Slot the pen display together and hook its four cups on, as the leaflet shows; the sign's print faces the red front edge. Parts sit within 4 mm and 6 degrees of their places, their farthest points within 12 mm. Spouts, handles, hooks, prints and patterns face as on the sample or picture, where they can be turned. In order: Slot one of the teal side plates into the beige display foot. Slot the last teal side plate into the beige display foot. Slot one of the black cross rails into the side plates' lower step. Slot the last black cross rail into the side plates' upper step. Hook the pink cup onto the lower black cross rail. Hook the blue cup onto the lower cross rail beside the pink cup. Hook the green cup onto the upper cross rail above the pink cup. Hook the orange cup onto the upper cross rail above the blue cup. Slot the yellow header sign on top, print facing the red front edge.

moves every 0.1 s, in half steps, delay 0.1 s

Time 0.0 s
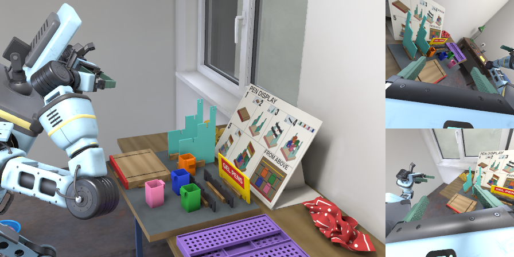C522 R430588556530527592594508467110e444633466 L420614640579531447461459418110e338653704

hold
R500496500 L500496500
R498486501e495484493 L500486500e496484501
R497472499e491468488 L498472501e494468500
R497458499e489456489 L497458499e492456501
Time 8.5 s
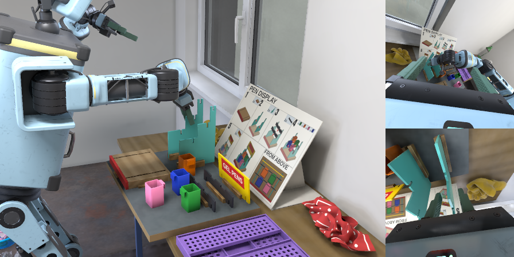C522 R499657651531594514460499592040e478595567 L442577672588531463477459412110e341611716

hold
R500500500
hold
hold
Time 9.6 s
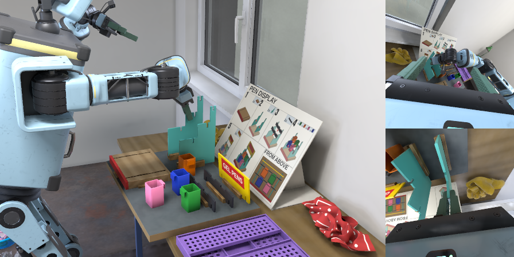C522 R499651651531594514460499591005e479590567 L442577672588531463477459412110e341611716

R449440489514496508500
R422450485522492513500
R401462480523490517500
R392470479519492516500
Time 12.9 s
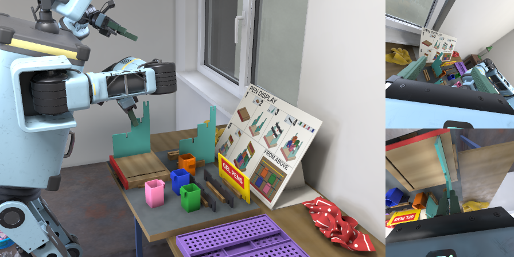C522 R447656638531594514460499591005e476591570 L441577672588531463477459412110e341611716

R500522500
hold
hold
R502512499
R502502499
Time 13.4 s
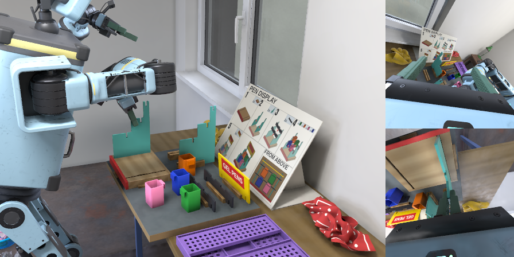C522 R447656638531594514460499591005e476591571 L442577672587531463477459412110e341611716

hold
R502500499500500500518
hold
hold
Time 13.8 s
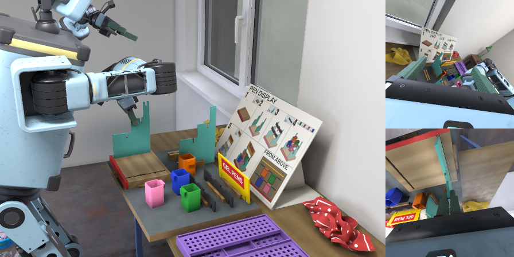C522 R447656638531594514460499591020e476591570 L442577672588531463477459412110e341611716

hold
R498496501
R500476500
R500450500503498501500
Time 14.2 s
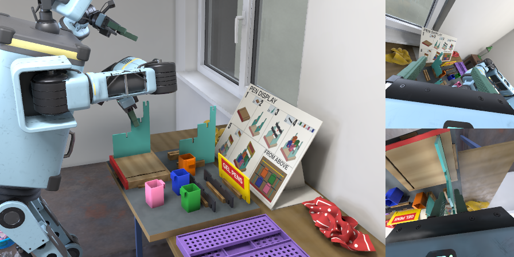C522 R447654638531594514460499591023e477589570 L442577672588531463477459412110e341611716

R502426495511494511500
R508414488519490523518
R531418475522492524500
R557428464518494519500
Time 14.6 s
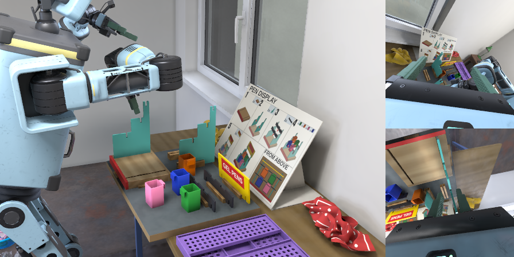C522 R450637635518595527456483588041e484584557 L441577672588531463477459412110e341611716

R582446467505498502500
R601462479491504486500
R610480491479510478500
R614494498474512476500
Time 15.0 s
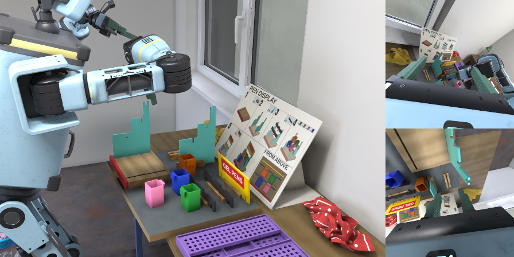C522 R470628630524594523457489590041e487578547 L442577672588531463477459412110e341611716

R614508502481506484500
R613516505493502494500
R610530502
R605540501
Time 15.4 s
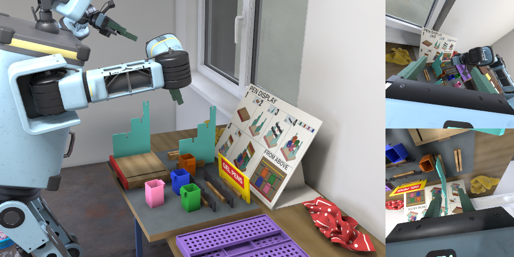C522 R494631630531594515459499591041e488579546 L442577672588531463477459412110e341611716

R592548500
R575552500
R544546498
R521534499
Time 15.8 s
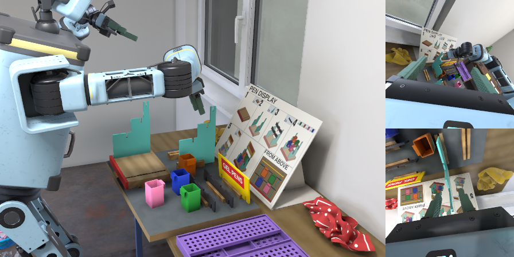C522 R510641630531594515459499591041e488586546 L442577672588531463477459412110e341611716

R506520500
R500510500
hold
R500502500
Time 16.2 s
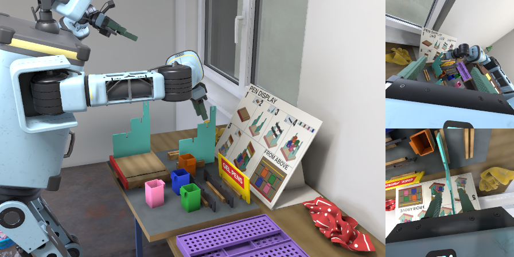C522 R511644630531594515459499591041e488587545 L442577672588531463477459412110e341611716

hold
hold
R500518500
R500536500
R498548501
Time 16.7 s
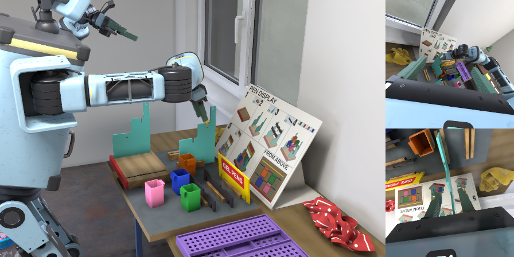C522 R511648630531594515459499591041e488589546 L442577672588531463477459412110e341611716

R500546500
R500540500
R500530500
R498516501
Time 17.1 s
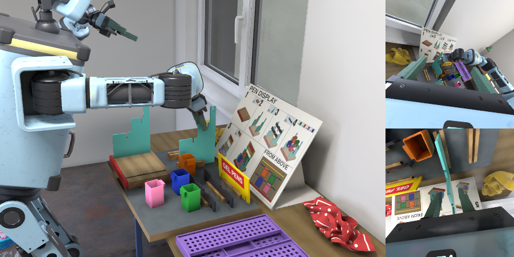C522 R511656630531594515459499591041e488594546 L442577672588531463477459412110e341611716

hold
R500500500
R499500498500500500460
hold
hold
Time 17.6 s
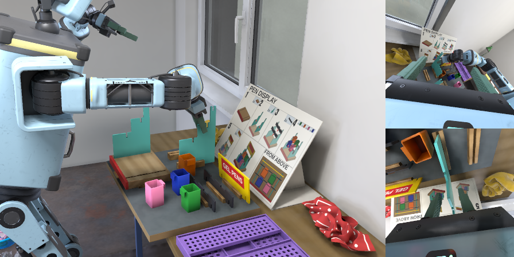C522 R511657630531594515459499591028e488594546 L442577672588531463477459412110e341611716

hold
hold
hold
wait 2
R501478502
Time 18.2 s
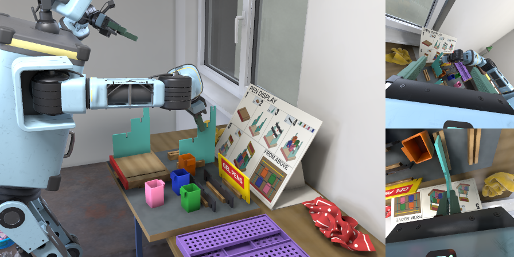C522 R511657630531594515459499591005e488594546 L442577672588531463477459412110e341611716

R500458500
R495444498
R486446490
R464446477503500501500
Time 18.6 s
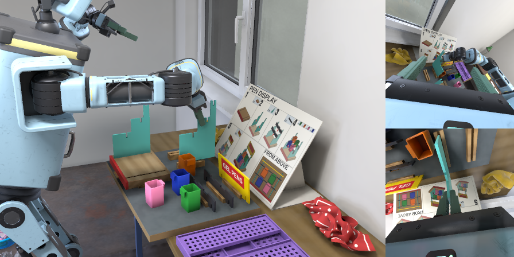C522 R510648630531594515459499591006e489589545 L442577672588531463477459412110e341611716

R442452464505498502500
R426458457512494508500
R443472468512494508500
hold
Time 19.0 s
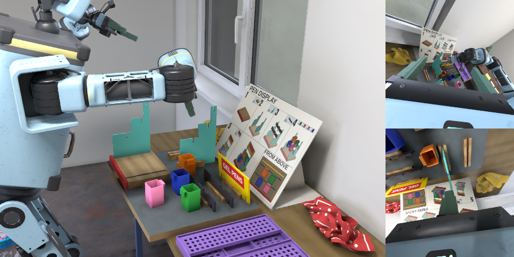C522 R498638622528594521457492590000e491585533 L442577672588531463477459412110e341611716

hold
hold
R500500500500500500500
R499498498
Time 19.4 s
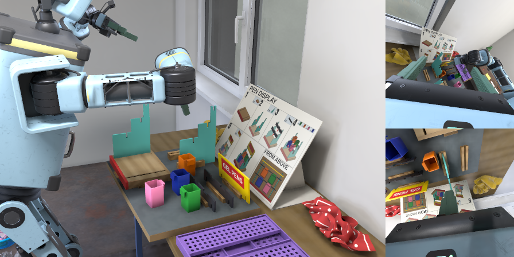C522 R496638622527594523457491590000e491585533 L442577672588531463477459412110e341611716

hold
R503500501500500500540
R514500510503500501500
R529498521505498502500
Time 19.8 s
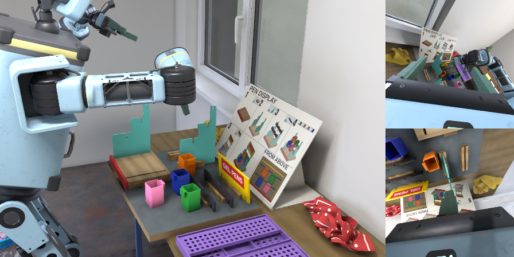C522 R497638622527594523457491590007e491585533 L442577672588531463477459412110e341611716

R546502532505498502500
R558508540504498500500
R554518531493502494500
R539526519481508490500
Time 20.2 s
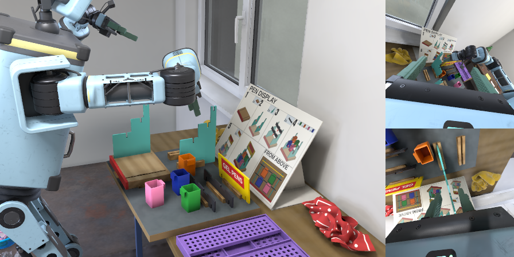C522 R507639629526593526456488589040e490587539 L442577672588531463477459412110e341611716

R522526509481508490500
R509520501490504495500
R501512497
R500506500
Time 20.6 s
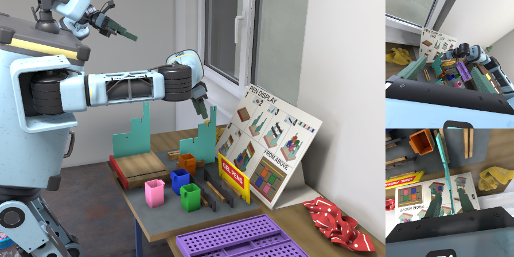C522 R511644630531594514459500591040e488587546 L441577672588531463477459412110e341611716

R500504500
R500502500
hold
hold
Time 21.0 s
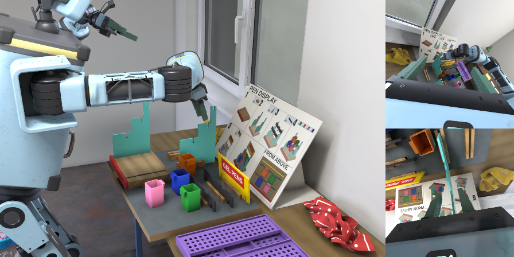C522 R511644630531594514459499591040e488588546 L442577672588531463477459412110e341611716

R498518501
R498536501
R498548501
R500546500
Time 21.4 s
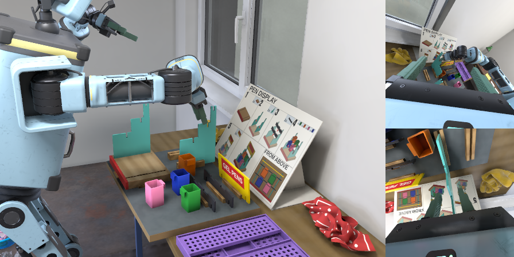C522 R511651630531594515459499591040e488591546 L442577672588531463477459412110e341611716

R500540500
R500528500
R500516500
hold
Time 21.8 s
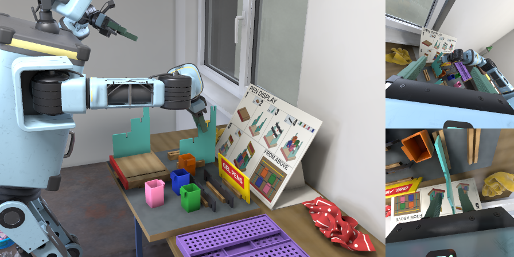C522 R511657630531594514459499591040e488594547 L442577672588531463477459412110e341611716

hold
R500500500499500498460
hold
R500500500500500500500
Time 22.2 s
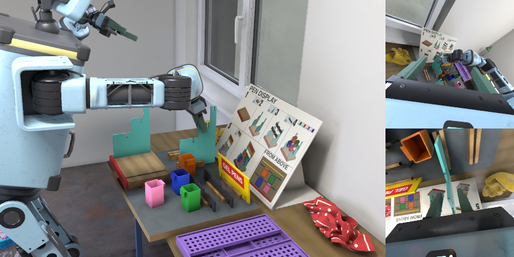C522 R511657630532594514459500591021e488594547 L442577672588531463477459412110e341611716

hold
hold
hold
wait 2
R500478500
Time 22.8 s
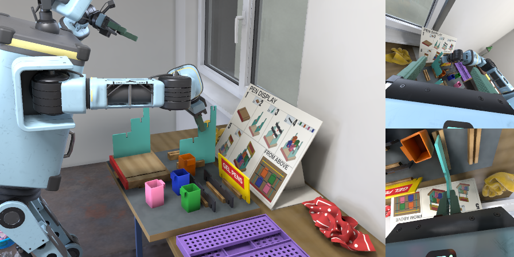C522 R511657630532594514459500591005e488594547 L442577672588531463477459412110e341611716

R499456498
R494444496
R486448490
R466448478
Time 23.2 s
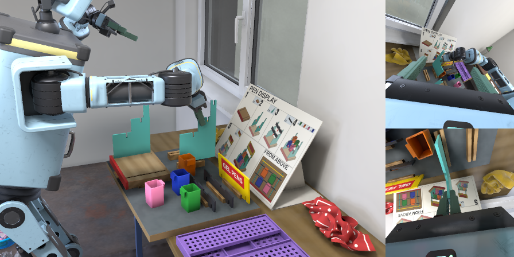C522 R510649630532594514459500591005e489589545 L442577672588531463477459412110e341611716

R444452464503500501500
R427460453508496505500
R419466449514494510500
R414474447516494513500
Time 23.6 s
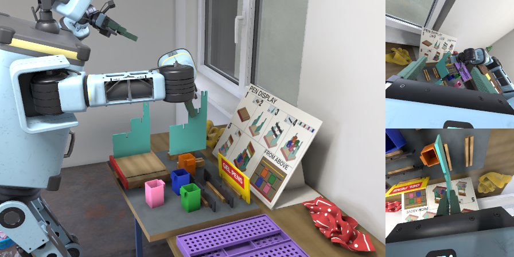C522 R498639622529594519457495590005e491585533 L442577672588531463477459412110e341611716

R414478447511496513500
R412488443504498511500
R412498441
R417518444492502496500e500494494
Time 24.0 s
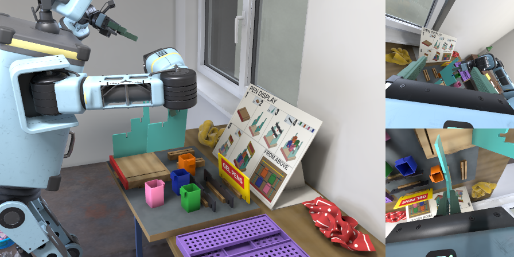C522 R479635609522594526456485589005e492585522 L442577672587531463477459412110e341611716

R426536446485506489500e500494523
R447546460484506487500
R467548474488506490500
R484540487493504494500
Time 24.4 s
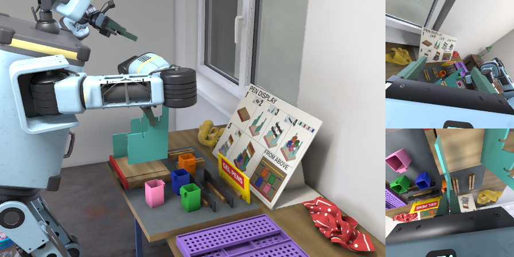C522 R465643600530594517459497591005e492586528 L441577672588531463477459412110e341611716

R494530496
R500518500
R500510500
R500504500
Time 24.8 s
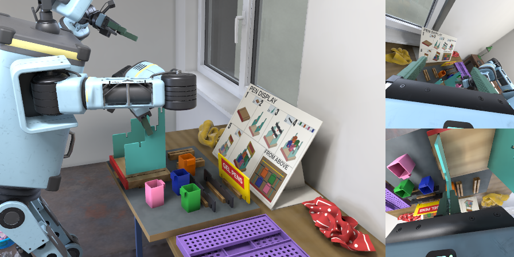C522 R464649598532594515460499592005e492588529 L442577672588531463477459412110e341611716

hold
hold
R500502500
R497504499
R497508499
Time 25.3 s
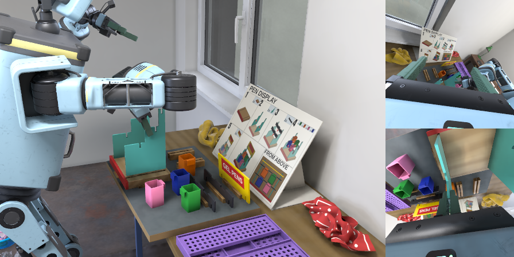C522 R464650598532594515460499592005e492589529 L442577672588531463477459412110e341611716

R498510501
R500510500
R500510500
R500510500
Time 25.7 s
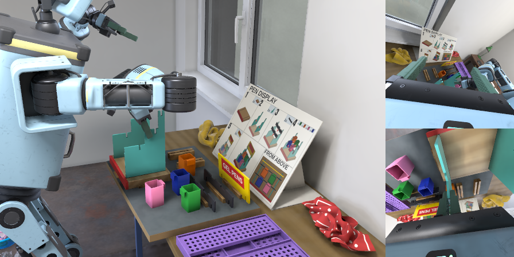C522 R464652598531594514460499592005e492590529 L442577672588531463477459412110e341611716

R500512500
R500512500
R500512500
R500514500
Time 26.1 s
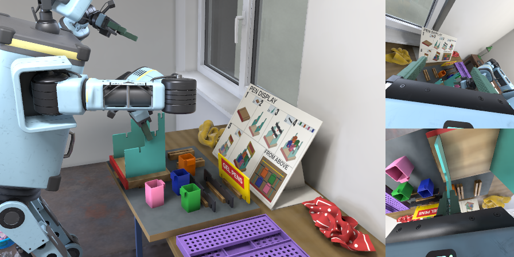C522 R464654598532594515460499592005e492592529 L442577672588531463477459412110e341611716

R500514500
R500512500
R501512502
R500514500
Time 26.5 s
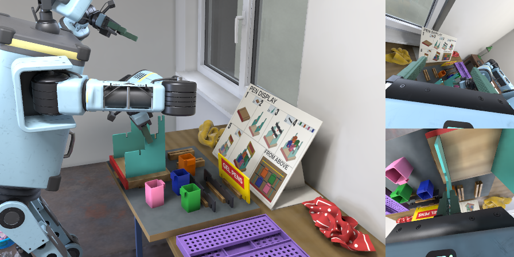C522 R464656598531594515460499592005e491593529 L442577672588531463477459412110e341611716

R500518500501500502500
R502522499
hold
hold
R502528499
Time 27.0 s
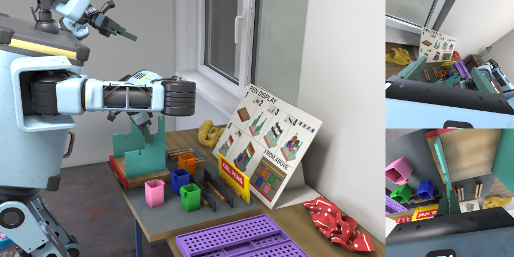C522 R464656598532594515460499591005e491593529 L441577672588531463477459412110e341611716

R502532499
hold
hold
R502518499
R502504499
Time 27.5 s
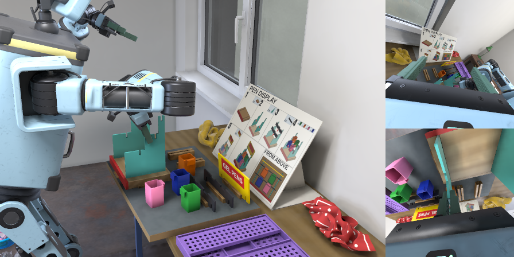C522 R464656598532594515460499591005e491593529 L441577672587531463477459412110e341611716

R502502499
R502502499499500503518
hold
hold
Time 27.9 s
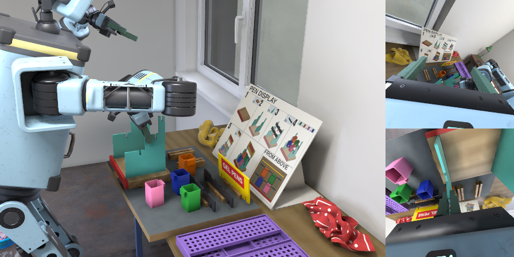C522 R464656598531594514460499591014e492593529 L441577672588531463477459412110e341611716

R500500500500500500500
R500496500
R500474500
R502450499
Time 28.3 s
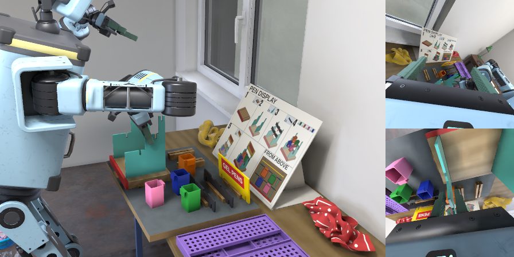C522 R464655598531594514460499591023e492592529 L442577672588531463477459412110e341611716

R502426495501504502500
R503414486502510506514
R517418470509524514500
R533434456516540520500e495470408
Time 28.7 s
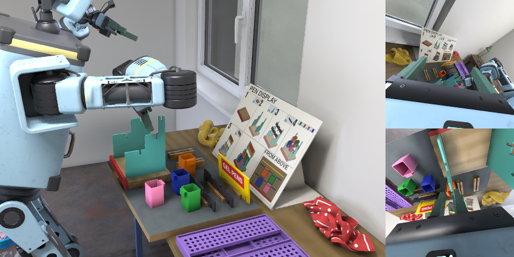C522 R465639596529595515465496593033e492583522 L441577672588531463477459412110e341611716

R556458449520550518500e490490393
R574480453523554515500
R590504460519556510500
R599520469515556505500
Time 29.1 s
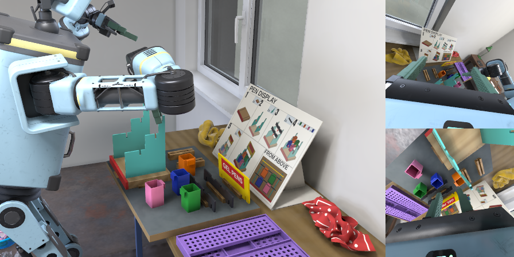C522 R478631586523595520503479598037e489584500 L442577672588531463477459412110e341611716

R601534479512554504500
R598546482510552503500
R593554486510552503500
R589562488508552505500
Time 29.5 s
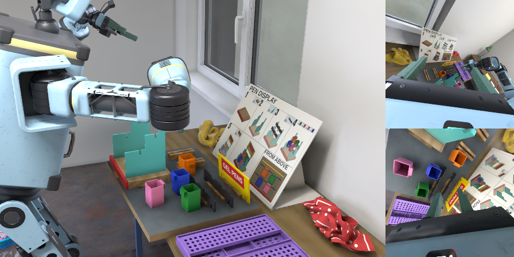C522 R499639581527594518541471586037e487590494 L442577672588531463477459412110e341611716

R581570487503552514500e505526513
R572576486496552523500
R563580485492552529500
R551582487491550533500
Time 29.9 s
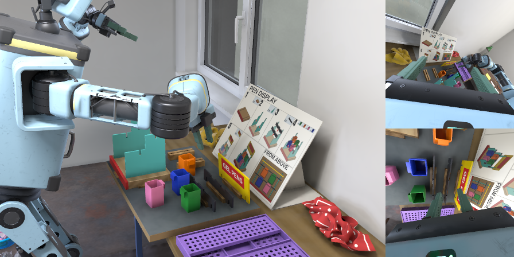C522 R517654578520598508575479563037e489596500 L442577672588531463477459412110e341611716

R538586488492540531500
R528580489495528521500
R514562493497514510500
R503542497499504503500
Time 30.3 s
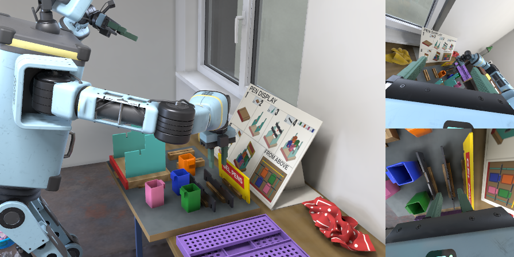C522 R525671576501600501591499541037e489604508 L442577672588531463477459412110e341611716

R500524500
R501512502
R501506502
R500502500
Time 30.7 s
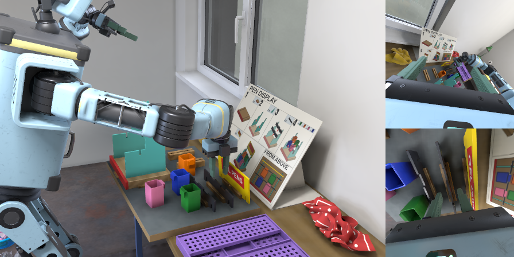C522 R525676576501600500592499540037e489606509 L442577672588531463477459412110e341611716

hold
hold
R499516498
R497534497
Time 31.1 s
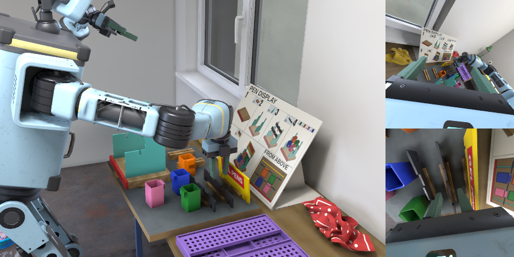C522 R525677575501600500591499540037e489607509 L442577672588531463477459412110e341611716

R496548500
R498546501
R500540500
R499530498
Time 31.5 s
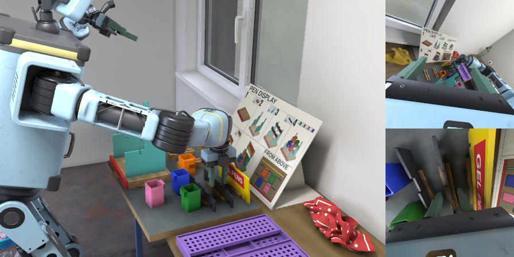C522 R524687575501600500592499540037e488611510 L442577672588531463477459412110e341611716

R500516500
hold
R500500500
R498500501501500502463
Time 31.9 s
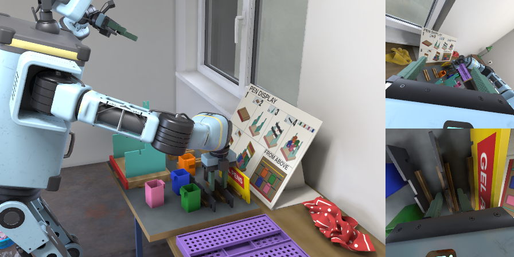C522 R524689575501600500591499540037e488612511 L442577672588531463477459412110e341611716

hold
hold
hold
hold
